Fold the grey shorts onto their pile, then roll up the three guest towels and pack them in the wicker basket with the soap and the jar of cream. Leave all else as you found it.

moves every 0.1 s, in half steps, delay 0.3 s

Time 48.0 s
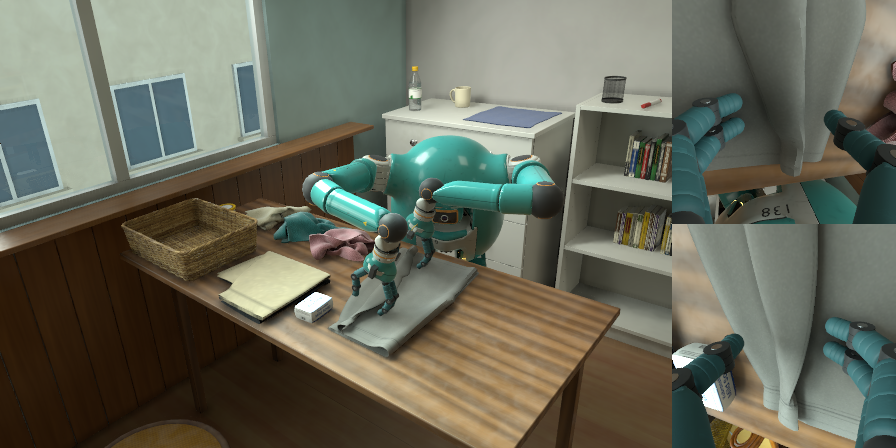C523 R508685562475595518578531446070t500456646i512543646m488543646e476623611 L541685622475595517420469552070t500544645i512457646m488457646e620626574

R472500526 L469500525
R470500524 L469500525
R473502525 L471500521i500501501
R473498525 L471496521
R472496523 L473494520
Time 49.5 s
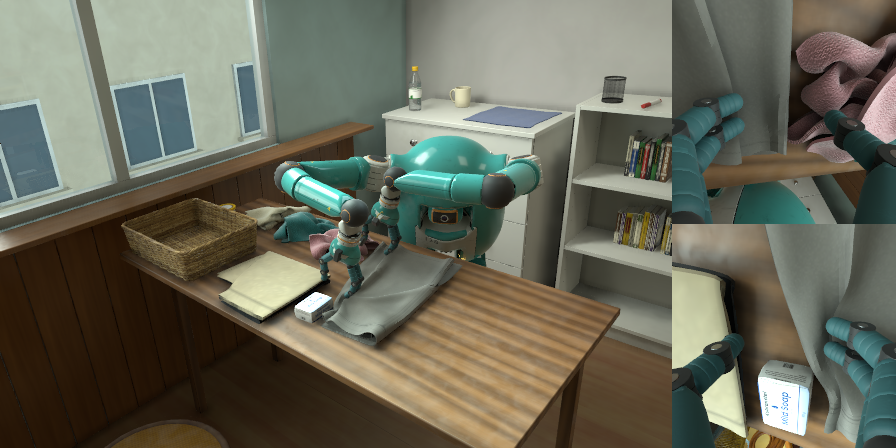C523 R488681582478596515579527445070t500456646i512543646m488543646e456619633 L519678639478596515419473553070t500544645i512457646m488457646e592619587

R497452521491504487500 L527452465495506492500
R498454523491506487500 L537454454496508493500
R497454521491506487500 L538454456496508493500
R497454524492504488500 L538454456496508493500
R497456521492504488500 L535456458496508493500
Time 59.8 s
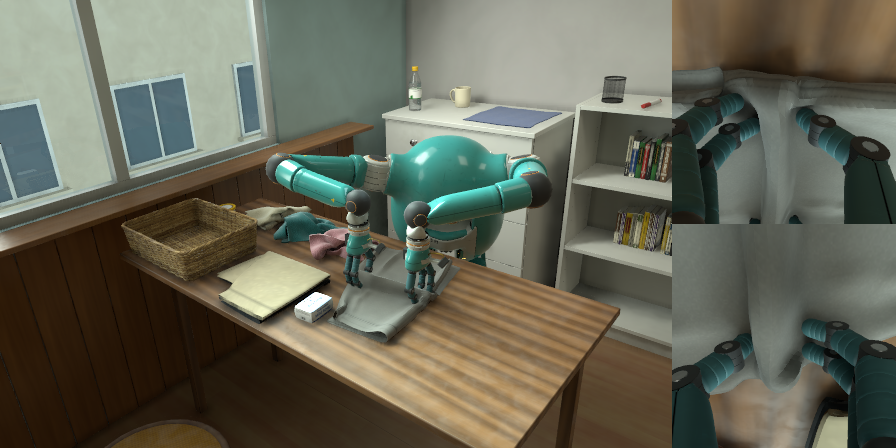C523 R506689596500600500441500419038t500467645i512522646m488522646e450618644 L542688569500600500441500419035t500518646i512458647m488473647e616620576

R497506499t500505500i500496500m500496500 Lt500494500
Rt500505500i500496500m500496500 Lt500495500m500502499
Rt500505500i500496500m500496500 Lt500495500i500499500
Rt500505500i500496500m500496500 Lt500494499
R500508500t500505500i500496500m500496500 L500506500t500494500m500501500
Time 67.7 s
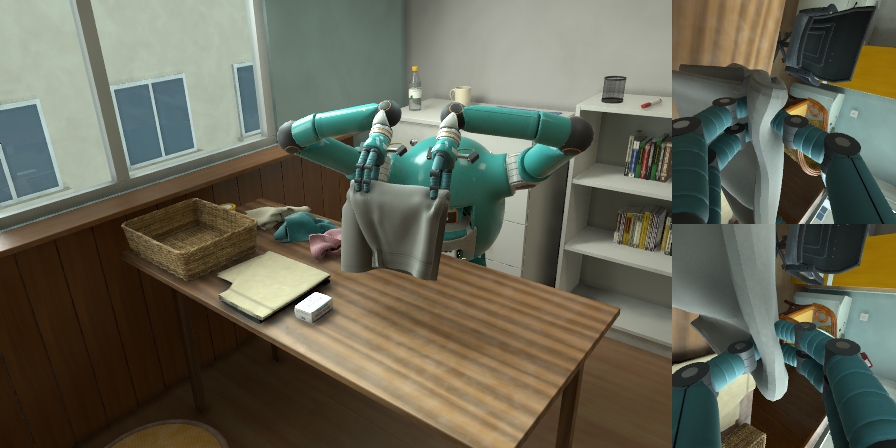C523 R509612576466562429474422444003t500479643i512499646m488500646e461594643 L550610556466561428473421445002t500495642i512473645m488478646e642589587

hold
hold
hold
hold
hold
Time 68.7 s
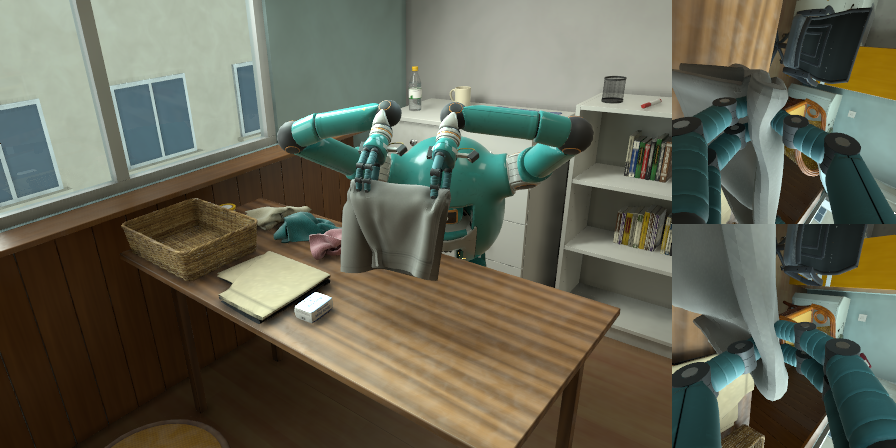C523 R509612576466562429474421444003t500479643i512499646m488500646e461594643 L550610556467561428473421445002t500495642i512473645m488478646e642589587

hold
hold
hold
hold
hold
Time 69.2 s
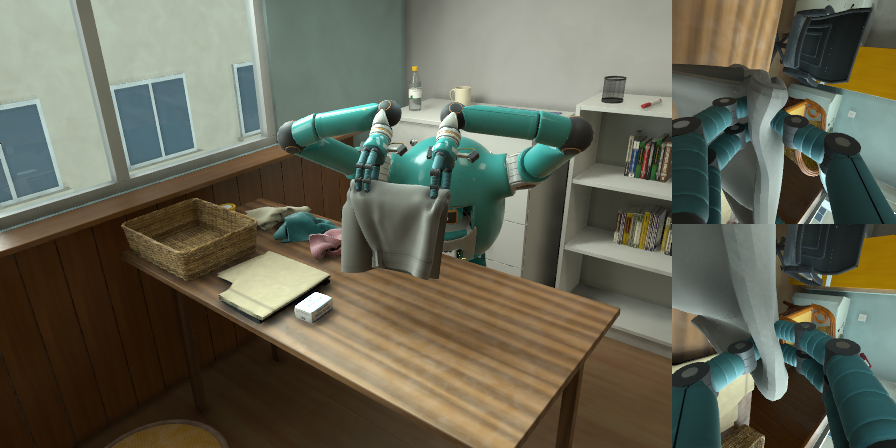C523 R509612576466562429474421444003t500479643i512499646m488500646e461594643 L550610556467561428473421445002t500495642i512473645m488478646e642589587

hold
hold
hold
hold
hold
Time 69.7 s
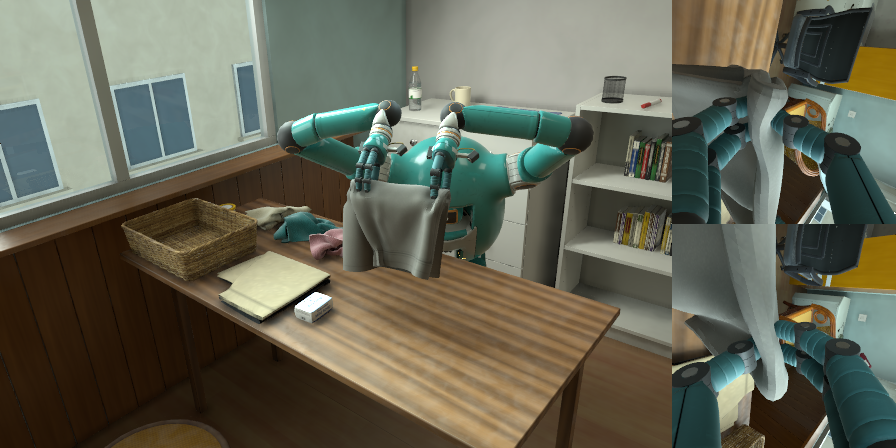C523 R509612576466562429474421444003t500479643i512499646m488500646e461594643 L550610556467561428473421445002t500495642i512473645m488478646e642589587

hold
hold
hold
hold
hold
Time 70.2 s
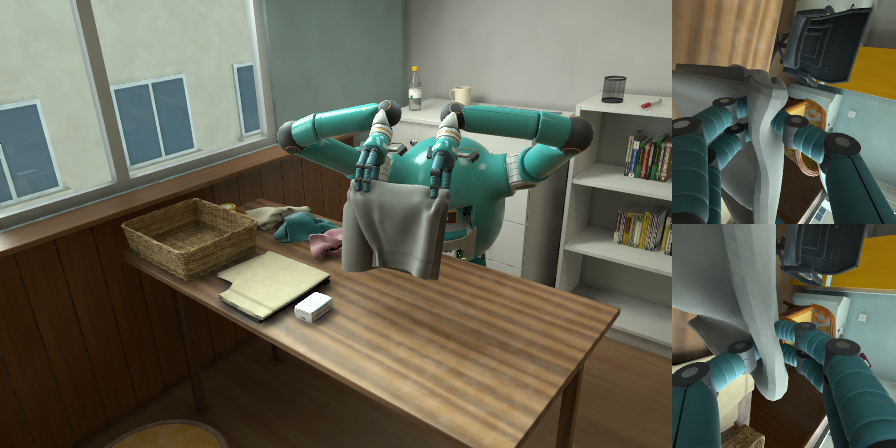C523 R509612576466562429474421444003t500479643i512499646m488500646e461594643 L550610556467561428473421445002t500495642i512473645m488478646e642589587

hold
hold
hold
hold
hold
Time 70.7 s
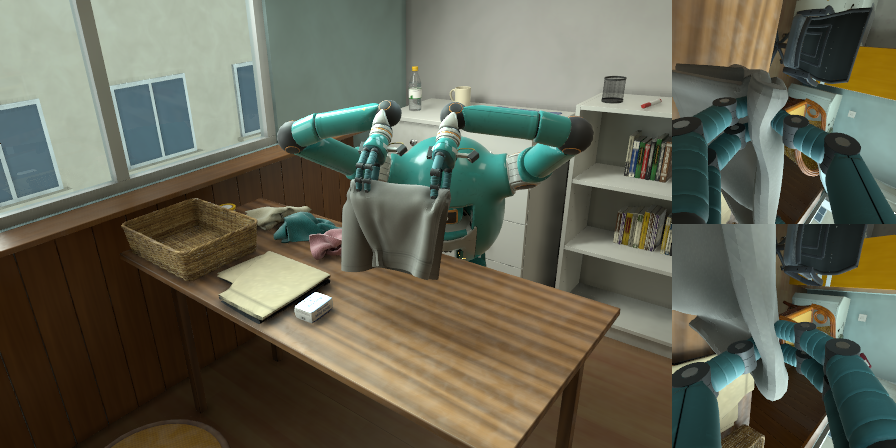C523 R509612576466562429474421444003t500479643i512499646m488500646e461594643 L550610556467561428473421445002t500495642i512473645m488478646e642589587

hold
hold
B500500496
B501499487
B501497474
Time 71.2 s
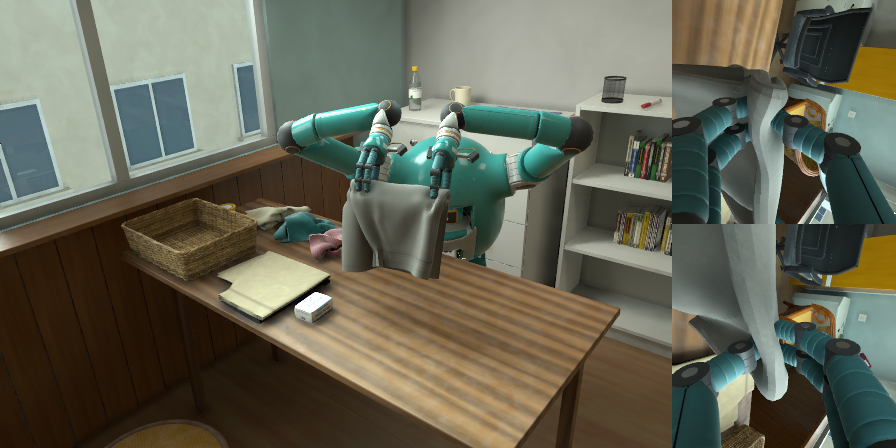C523 R509612576466562429474421444003t500479643i512499646m488500646e461594643 L550610556467561428473421445002t500495642i512474645m488478646e642589587

B501495461
B501493450
B502492440
B502491433
B502491427
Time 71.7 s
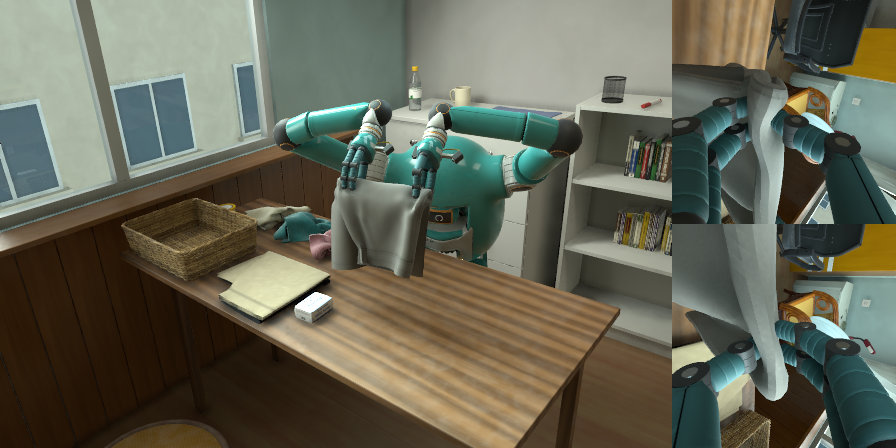C523 R495612585459562433468421447003t500479643i512499646m488500646e455594656 L533610561459561432467421448002t500495642i512474645m488478646e629589581

B502491424
B502490423
B502490425
Rt500530485 Lm500528489 B502491430
B502492436
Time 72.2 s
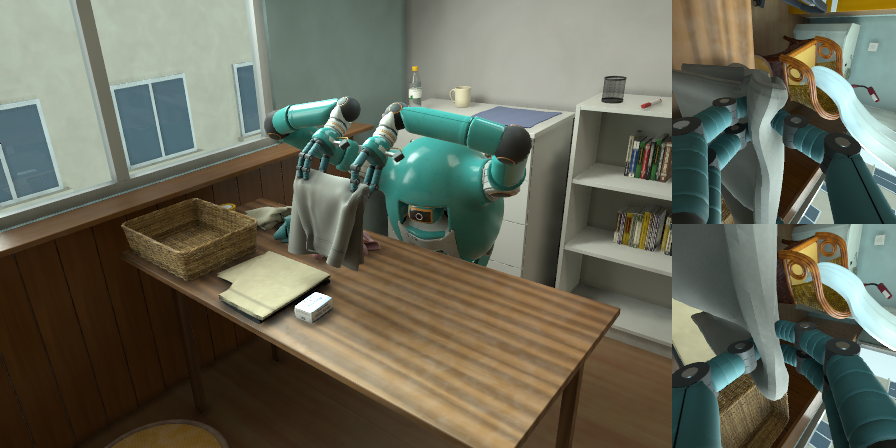C523 R465612613442562447455421458003t500479643i512499646m488500646e445594693 L495610580442561446455421459002t500495642i512474645m488478646e592589573

B502493443
B502494453
B501496464
B500497477
B500499490
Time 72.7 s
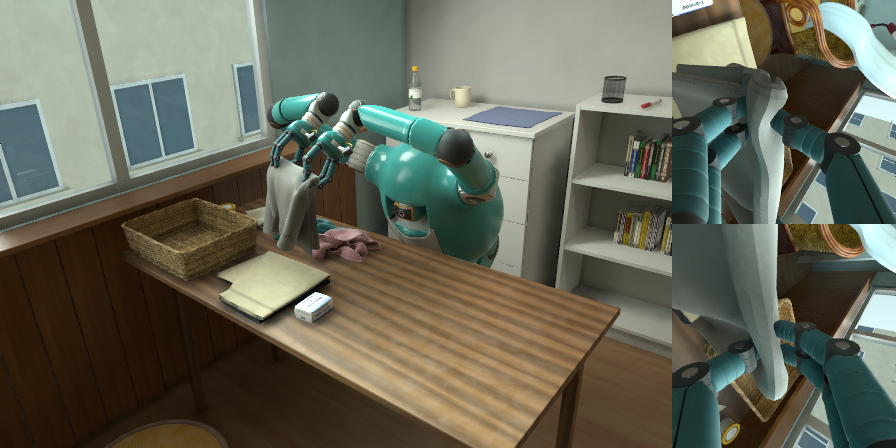C523 R446612643432562461446421469003t500479643i512499646m488500646e445594725 L467610603431561461447421470002t500495642i512473645m488478646e561589575

hold
hold
hold
L501498502500500500500
hold
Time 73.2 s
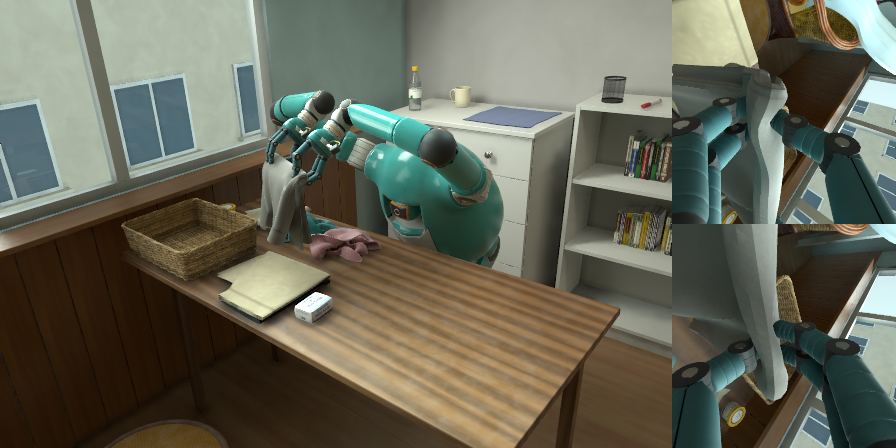C523 R443612648430562464445421472003t500479643i512499646m488500646e446594731 L463610608430561464445421473002t500495642i512473645m488478646e555589576

hold
hold
hold
hold
hold
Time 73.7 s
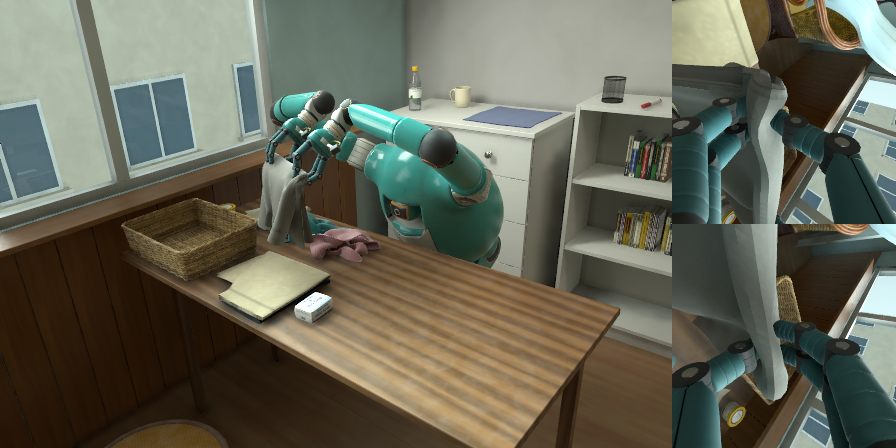C523 R443612648430562464445421472003t500479643i512499646m488500646e446594731 L463610608430561464445421472002t500495642i512474645m488478646e555589576

hold
hold
hold
hold
hold
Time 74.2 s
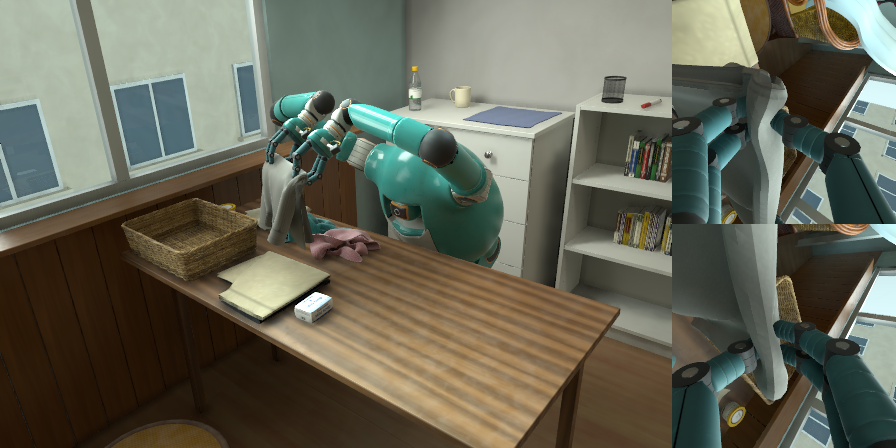C523 R443612648430562464445421472003t500479643i512499646m488500646e446594731 L463610608430561464445421473002t500495642i512474645m488478646e555589576

hold
hold
hold
hold
hold
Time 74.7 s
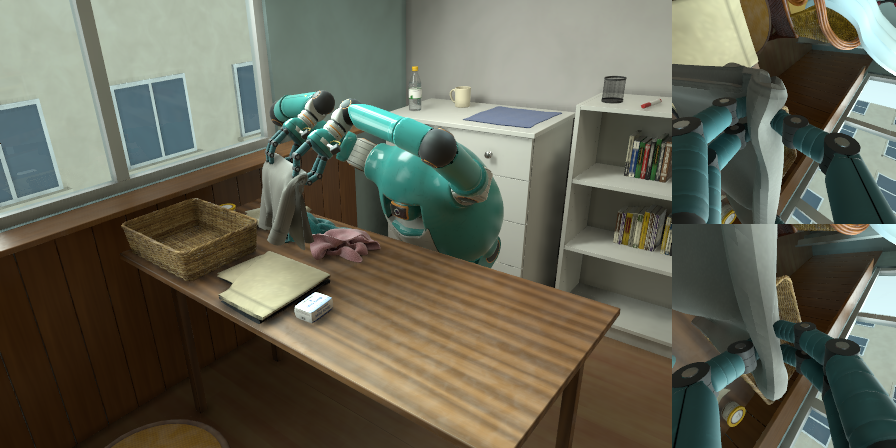C523 R443612648430562464445421472003t500479643i512499646m488500646e446594731 L463610608430561464445421473002t500495642i512474645m488478646e555589576

hold
hold
R492500488498496501500 L497500488500496500500
R482500473498494501500 L492500474500494500500
R470500455498490501500 L485502459499490503500
R464500442498488504500 L481502450499488503500
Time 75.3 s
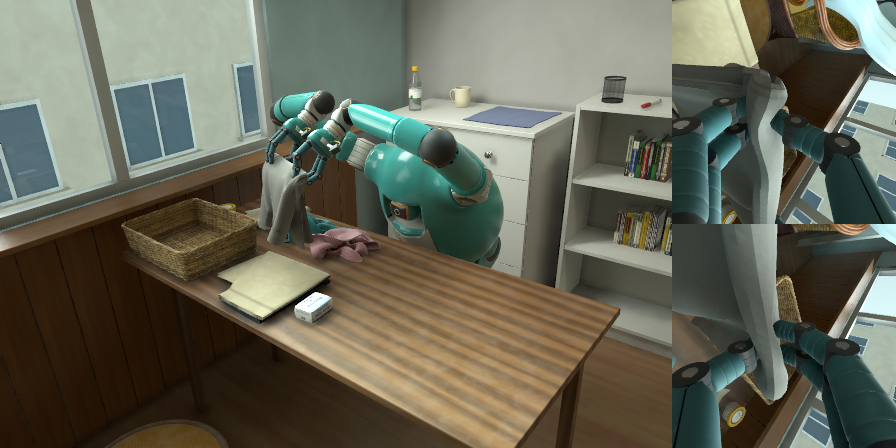C523 R443612648430562464445421472003t500479643i512499646m488500646e446594730 L463610608430561463445421472002t500495642i512473645m488478646e555589576

R462502439498488504500 L479502447498488504500
R462504439498488504500 L479502447497488502500
R462504439498486504500e495508477 L478504448497488502500
R459504438498488504500e496506476 L476504449498488504500
R460504440498488504500 L476506449498488504500
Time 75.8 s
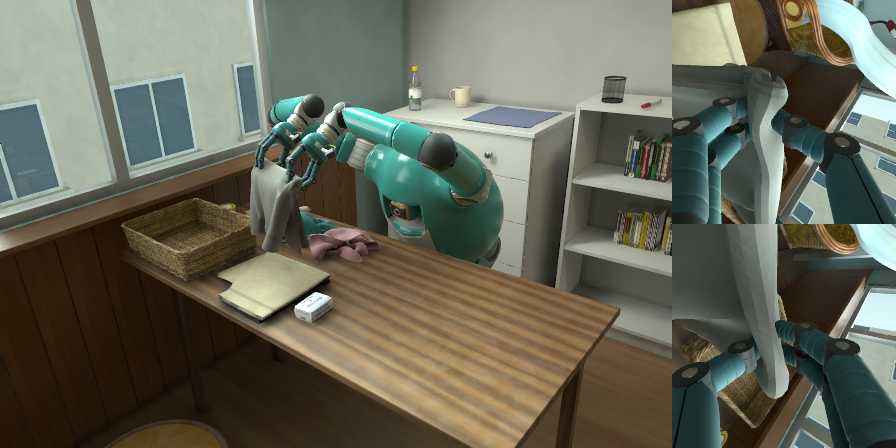C523 R435612634433560457450420468003t500479643i512499646m488500646e444597724 L459611596432560457450420468002t500495642i512474645m488478646e554592574

R460506440498488504500 L476504449497490502500
R460504443498490504500 L474504450497490502500
R460506443498492504500 L473506451498490504500
R461506444497492502500 L471508452498492504500e488508503
R459508445497492502500 L470506450497494502500
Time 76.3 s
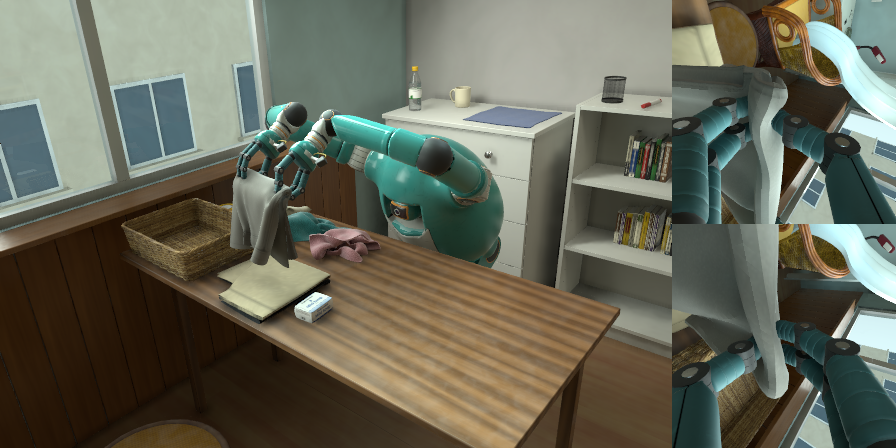C523 R424614618436558449455418464003t500479643i512499646m488500646e442600716 L452612582436558449455418464002t500495642i512474645m488478646e551595574

R459508445498492504500e501510468 L470508450497494502500
R459510445498492504500e503508465 L468512452497492502500
R459514445497492502500e502512463 L469514453497492502500
R459518448498494501500 L469516453497494502500
R459518448499494503500 L468518452497494502500
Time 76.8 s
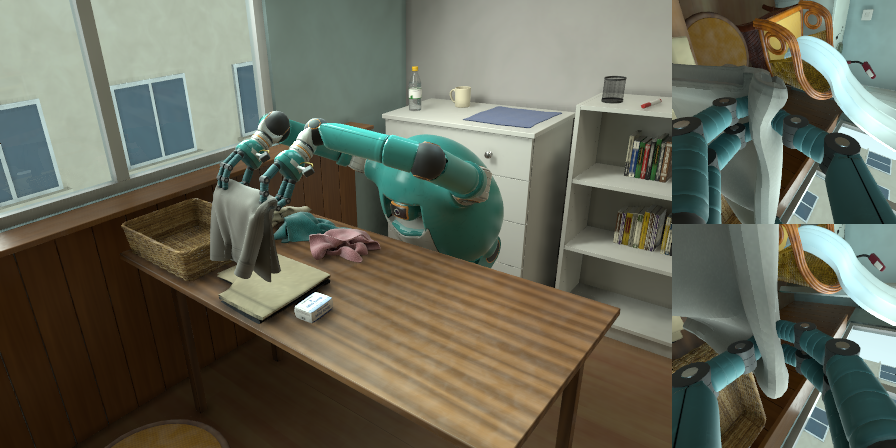C523 R413616602439555443460417462003t500479643i512499646m488500646e442603706 L443614569439555443459417462002t500495642i512474645m488478646e547598576

R459520448498494504500 L468520452499494503500
R460520450497496502500 L466520453499496503500
R461522451498496501500 L466520455497496502500
R466518460498496501500 L473518463
R475514473 L481512474498498501500
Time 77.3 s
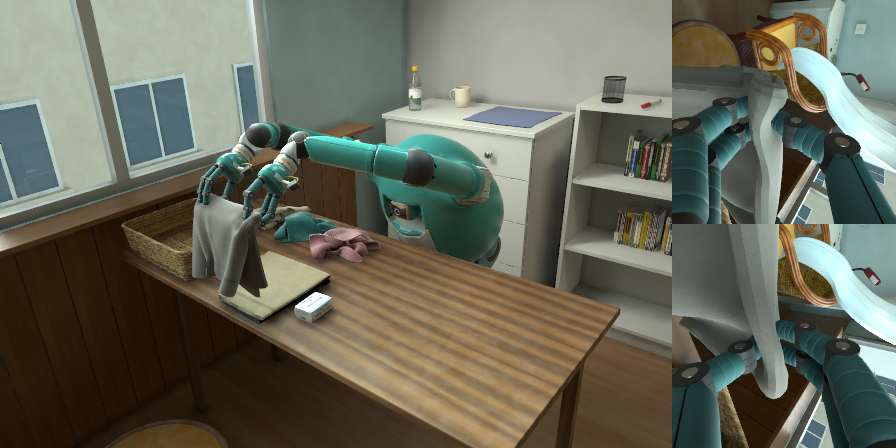C523 R402621588442554439463416461003t500479643i512499646m488500646e443608694 L434619557442554439463416461002t500495642i512474645m488478646e540603578

R487504487 L490506485
hold
hold
hold
hold
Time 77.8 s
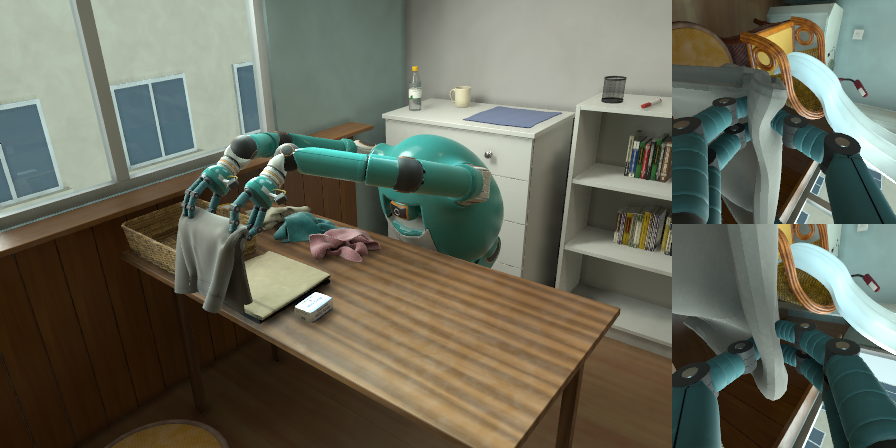C523 R396624580443553438464415461003t500479643i512499646m488500646e445611687 L429623549443553438464415461002t500495642i512474645m488478646e536607581

hold
R499500503
hold
R502504506 L505504504
R504512509 L507512507
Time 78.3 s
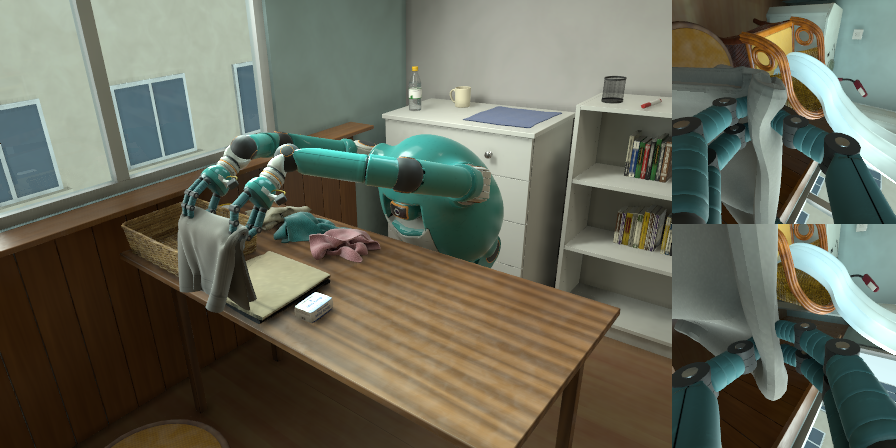C523 R396624580443553438464415461003t500479643i512499646m488500646e445611687 L429623549443553438464415461002t500495642i512474645m488478646e536607580

R508522516e489500519 L512520511502500499500
R512528521503500501500e488500529 L517526518
R515528523 L520530523502498499500
R516526525502500499500 L521528522502498499500
R520524527502500496500 L523524523503500498500
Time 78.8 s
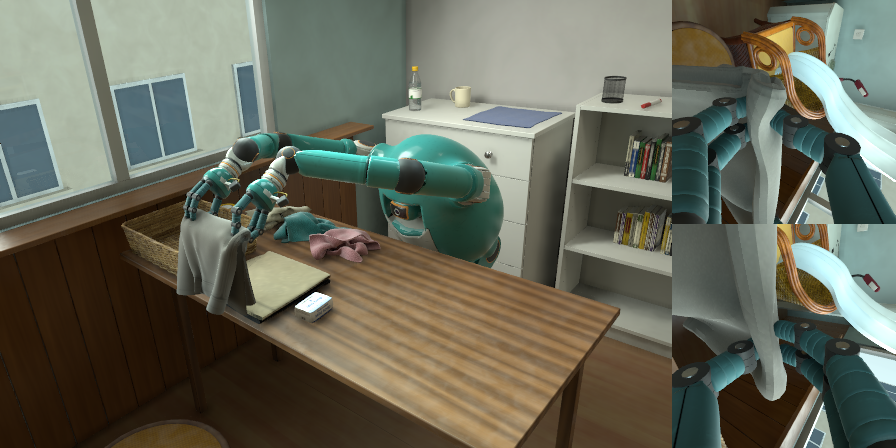C523 R397628582443553438464415461003t500479643i512499646m488500646e443612691 L430626551443554438464416461002t500495642i512474645m488478646e538608578

R521520529 L525522527503500498500
R521520529503500498500 L528520527503500498500
R523522531 L526522528502500496500e515496490
R523522531503500498500 L525522527e514492493
R520522527 L524522525503500498500
